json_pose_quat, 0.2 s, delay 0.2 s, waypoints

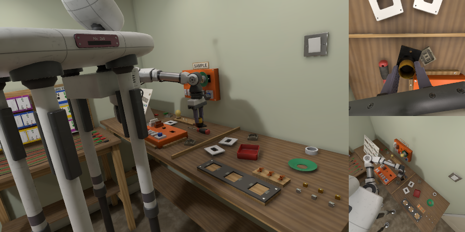R 595 -155 125, 1 0 -100, -99 17 -1, 33. Base. Camera -395 -673 465, 80 54 -26, 53 -84 -13
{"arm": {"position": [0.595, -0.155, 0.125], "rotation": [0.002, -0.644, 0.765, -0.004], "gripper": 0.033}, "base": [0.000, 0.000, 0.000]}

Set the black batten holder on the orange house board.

{"arm": {"position": [0.587, -0.030, 0.115], "rotation": [0.000, -0.713, 0.701, 0.000], "gripper": 0.021}}
